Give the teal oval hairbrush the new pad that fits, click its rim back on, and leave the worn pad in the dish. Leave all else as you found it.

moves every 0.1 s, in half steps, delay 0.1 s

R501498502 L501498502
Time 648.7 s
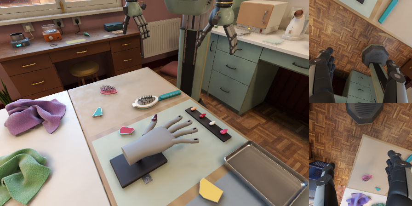C537 R471557482501600500581500442126t500425645i523574647m500574647r477574647e435460543 L561558425501600501418500558126t500576645i523426647m500426647r477426647e621447452

B502503498
B507509493
R501500502 B515518485
B522528478
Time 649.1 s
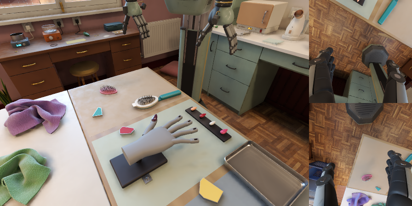C537 R470557479501600500580499439126t500425645i523574647m500574647r477574647e436460541 L559557419501600500420501560126t500576645i523426647m500426647r477426647e620447446

B529536472
B534541468
B538545464
L501498504 B540548461
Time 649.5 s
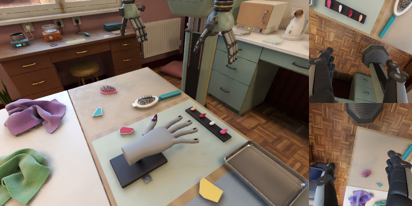C537 R468557465501600500574500433126t500425645i523574647m500574647r477574647e440460531 L551558398501600501426500567126t500576645i523426647m500426647r477426647e613447419

B541549460
B541548461
B539546463
R499498504 B535542466
